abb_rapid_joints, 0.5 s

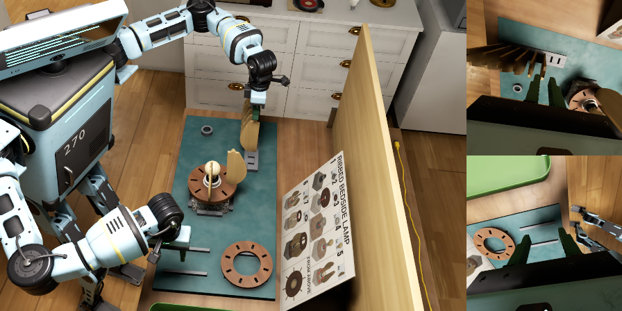R joints 89 38 -76 97 81 -97 -53, 485 -187 161, 0 2 -100, -93 -36 -1, 56. L joints 121 58 -109 92 -80 86 53, 490 380 221, -1 -1 -100, 36 -93 0, 17. Torso joints 498. Base. Camera 860 -719 1282, -25 62 -74, 91 42 5
T_ROB_R: MoveAbsJ [89.2,37.7,-75.6,97.2,80.8,-96.6,-53.4], vmax, fine, tool0;
T_ROB_R: g_MoveTo 55.7;
T_ROB_L: MoveAbsJ [120.7,57.7,-109.2,91.7,-80.0,86.4,53.1], vmax, fine, tool0;
T_ROB_L: g_MoveTo 17.2;
Set_torso [498.0];
Set_base [0.0,0.0,0.0];

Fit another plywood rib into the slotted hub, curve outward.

T_ROB_R: MoveAbsJ [89.2,37.7,-75.6,97.2,80.8,-96.7,-53.4], vmax, fine, tool0;
T_ROB_L: MoveAbsJ [119.5,57.8,-109.4,91.6,-80.8,85.3,52.9], vmax, fine, tool0;
Set_base [0.1,0.1,0.0];
